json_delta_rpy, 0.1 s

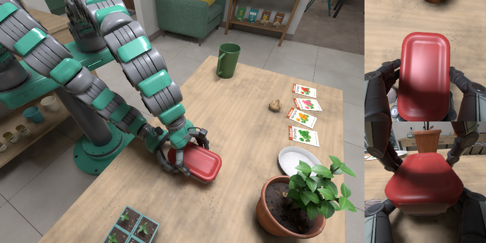R 877 30 786, 93 17 -32, 18 -98 0, 69, tips 0 -44 145, 12 43 146, -12 42 146. L 922 38 826, 43 8 -90, 18 -98 0, 90, tips 0 54 146, 12 -54 147, -12 -54 147. Camera 1073 -193 1328, -43 49 -76, 76 65 -2

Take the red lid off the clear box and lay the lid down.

{"right": {"position": {"x": -0.1, "y": 0.2, "z": -1.1}, "grip": 0.43}, "left": {"position": {"x": 0.0, "y": -0.1, "z": 2.0}, "grip": 0.60}}
